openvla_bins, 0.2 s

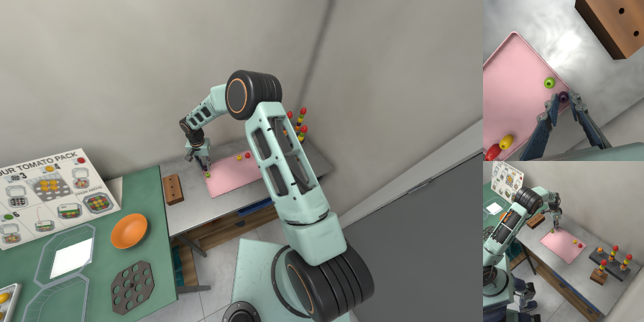R -190 29 835, 0 61 79, -100 -4 3, 24. Camera 717, 0 -61 -79

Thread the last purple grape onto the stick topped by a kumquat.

128 128 128 128 128 128 36
